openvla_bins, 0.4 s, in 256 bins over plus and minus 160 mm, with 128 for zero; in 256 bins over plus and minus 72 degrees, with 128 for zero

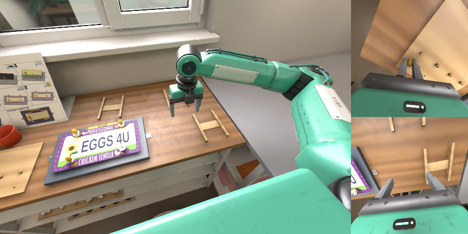R 37 -25 567, 0 66 75, 96 -21 18, 92. L -730 256 444, 0 66 75, 75 -50 44, 15. Base. Head -16 48. Camera 523, 0 -67 -75

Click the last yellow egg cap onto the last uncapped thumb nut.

128 128 128 128 128 128 214 131 106 105 128 130 130 17 128 128 128 128 128
